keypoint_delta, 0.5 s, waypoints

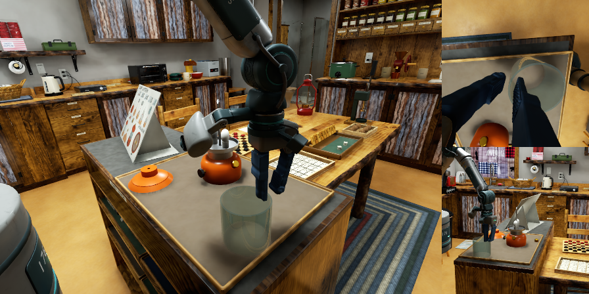R 78 272 410, 0 100 0, -94 -1 -35, 20. Camera 388, -2 37 93, 100 5 0

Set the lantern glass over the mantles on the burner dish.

R504529501499501499499501499
